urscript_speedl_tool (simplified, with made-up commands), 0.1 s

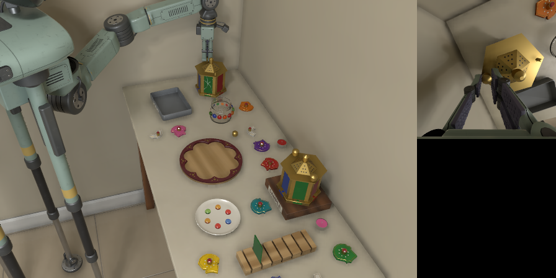R 11 861 1525, 0 100 0, -5 0 -100, 19. Base. Camera 1775, 1 66 75, 100 -2 0

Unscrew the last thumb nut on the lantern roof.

speedl(in_tool([0.001, -0.004, -0.001, 0.00, -0.01, -2.22]), a=5)
rq_move(235)
set_base([0.000, 0.000, 0.00])
